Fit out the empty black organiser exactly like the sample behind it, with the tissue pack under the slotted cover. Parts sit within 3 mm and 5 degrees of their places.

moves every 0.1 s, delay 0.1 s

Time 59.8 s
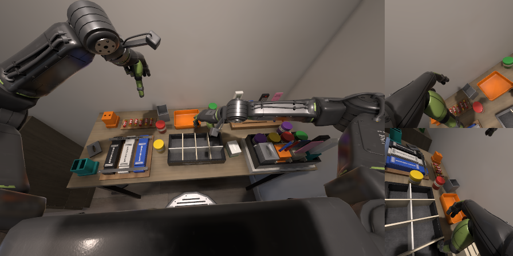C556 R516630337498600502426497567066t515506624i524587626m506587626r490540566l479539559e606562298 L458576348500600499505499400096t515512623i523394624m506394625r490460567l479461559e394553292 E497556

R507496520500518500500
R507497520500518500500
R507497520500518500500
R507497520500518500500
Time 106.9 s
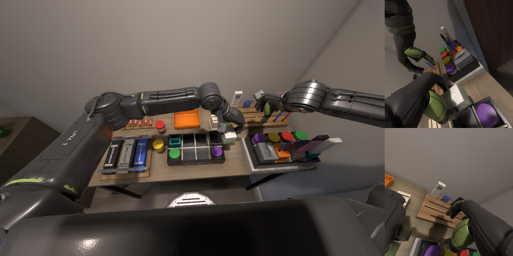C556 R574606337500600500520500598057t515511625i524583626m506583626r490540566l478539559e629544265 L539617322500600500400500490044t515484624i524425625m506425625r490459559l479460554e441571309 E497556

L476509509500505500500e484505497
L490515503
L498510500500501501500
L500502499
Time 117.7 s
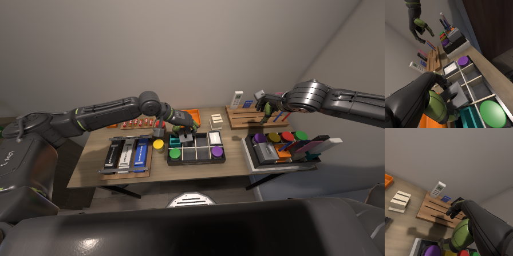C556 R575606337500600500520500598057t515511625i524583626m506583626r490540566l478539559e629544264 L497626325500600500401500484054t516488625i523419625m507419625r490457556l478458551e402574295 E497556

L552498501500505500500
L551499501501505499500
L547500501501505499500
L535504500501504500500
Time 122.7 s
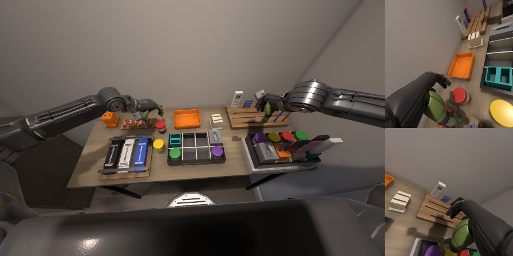C556 R575606337500600500520500598057t515511625i524583626m506583626r490540566l478539559e630544264 L452626347500600500438500421073t515497625i524409626m507410625r490460566l478461560e382569277 E497556

L449498512500483500500
L450498512500484500500e490492485
L449499512500484500500e492492488
L449498512500484500500
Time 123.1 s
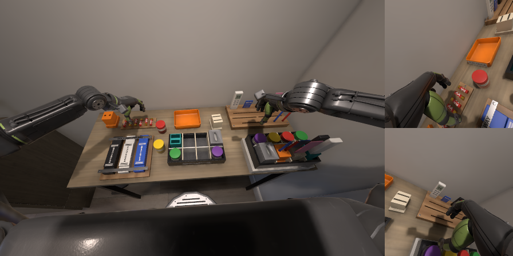C556 R575606337500600500520500598057t515511625i524583626m506583626r490540566l478539559e630544265 L430626353500600499460499408073t515497625i524409626m507410625r490460566l478461560e377567270 E497556

L449498512500484500500
L449498512501483501500
L449499512501483501500
L450498512500484500500
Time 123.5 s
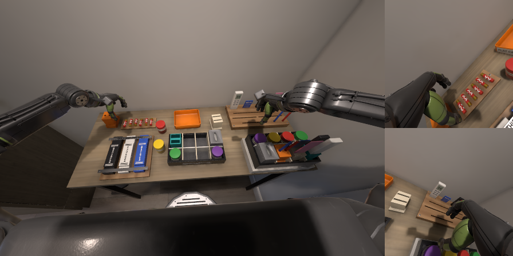C556 R575606337500600500520500598057t515511625i524583626m506583626r490540566l478539559e630544265 L408625359500600499485499401073t515497625i524409626m507410625r490460566l478461560e375565265 E497556

L451499511500485500500
L457501510500486500500
L472509506500491500500
L488516502501496501500e503504506
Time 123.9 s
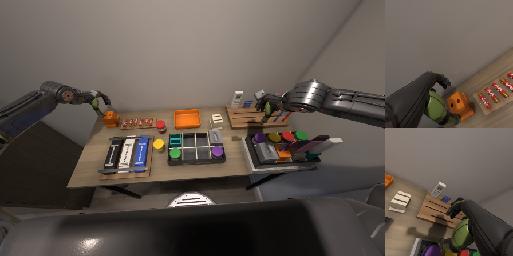C556 R575606337500600500520500598057t515511625i524583626m506583626r490540566l478539559e630544265 L388626364501600499507499400073t515497625i524409626m507410625r490460566l478461560e375565265 E497556

L497512500e502502504
hold
L501499499500500500500
hold
L501500499
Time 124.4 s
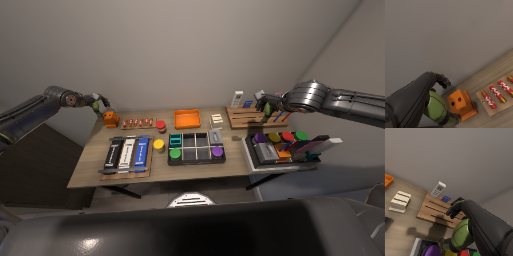C556 R575606337500600500520500598057t515511625i524583626m506583626r490540566l478539559e630544264 L386631365501600499509499400073t515497625i524409626m507410625r490460566l478461560e375566266 E497556

L499509500500501500500
L498519500
L498521500500501501500
L499518499
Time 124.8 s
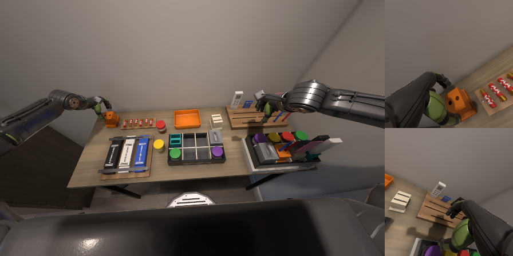C556 R575606337500600500520500598057t515511625i524583626m506583626r490540566l478539559e630544265 L385637365501600499507499400073t515497625i524409626m507409625r490460566l478461560e376568267 E497556

L500509499500500500500
hold
hold
hold
L500499499
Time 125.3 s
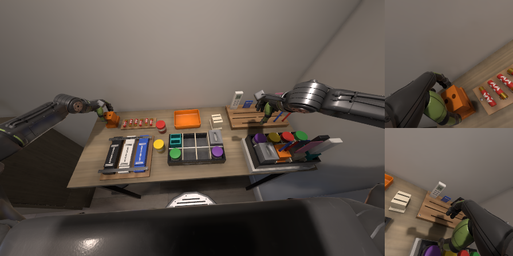C556 R575606337500600500520500598057t515511625i524583626m506583626r490540566l478539559e630544264 L385641365500600499507499400073t515497625i524409626m507410625r490460566l478461560e377570268 E497556

hold
L501499499
hold
L501499499
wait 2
Lt500497500i500504500m499505500
hold
Li500504500m500505500
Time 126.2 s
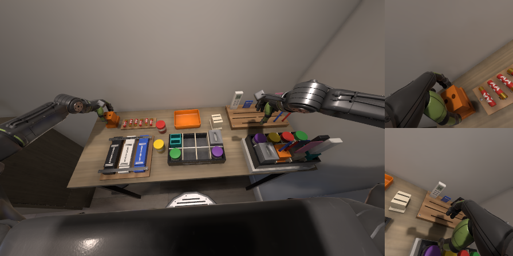C556 R575606337500600500520500598057t515511625i524583626m506583626r490540566l478539559e630544265 L385641365500600499507499400071t515497625i523410626m507410625r490460566l478461560e377570268 E497556

Lt500497500i500504500m500505500
Li500504500m500505500
Lt500497500i500504500m500505500
Lt500497500i500504500m500505500
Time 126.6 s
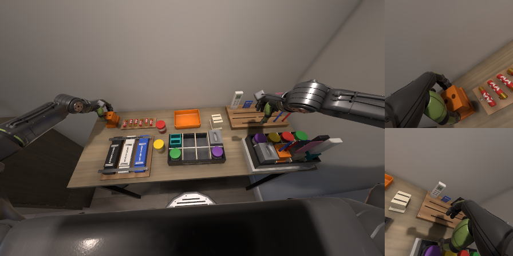C556 R575606337500600500520500598057t515511625i524583626m506583626r490540566l478539559e630544265 L385641365500600499507499400062t515493625i523416626m506417625r490460566l478461560e377570268 E497556

Lt500497500i500505500m500505500
Lt500502500i500505500m500505500
Li500505500m500502500
Li500505500m500500499
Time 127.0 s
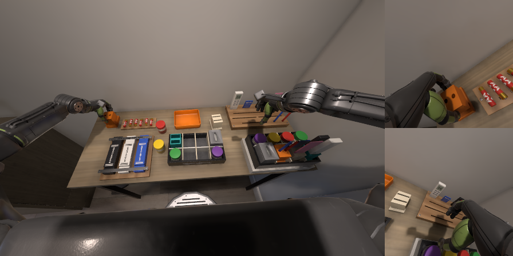C556 R575606337500600500520500598057t515511625i524583626m506583626r490540566l478539559e630544265 L385641365500600499507499400055t515492625i523421626m506422626r490460566l478461560e377570268 E497556

Li500505500m500499500
Lt500501500i500502500
Lt500492499i500503499m500504499r500500499l500500499
Lt501483499i499507498m500509498r500500497l501500497
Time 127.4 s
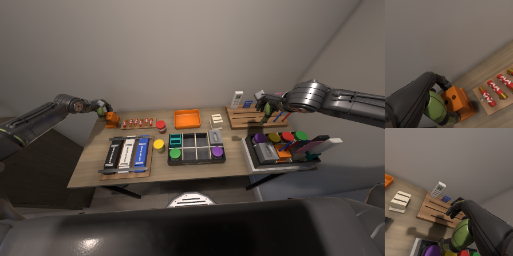C556 R575606337500600500520500598057t515511625i524583626m506583626r490540566l478539559e630544264 L385641365500600499507499400056t515495625i524425626m506422625r490460566l478461560e377570268 E497556

Lt501477498i499510498m500511497
L500493499i499511498r500500497l501499497
L501484499t501477498i499513498m500511498r500500497l501499497
L503472499
